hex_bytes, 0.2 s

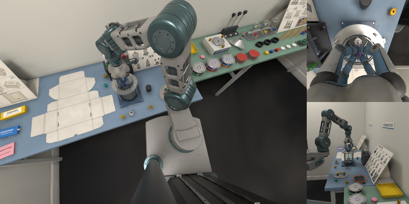R -178 581 391, 0 100 0, -44 0 -90, 12, tips 0 -14 157, 16 0 157, 0 17 157, -16 0 157. Base. Camera 757, 0 92 40, 100 0 0

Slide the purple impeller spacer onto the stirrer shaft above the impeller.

8008078FC800800800FFF800800800800800800800800800800800800800800800
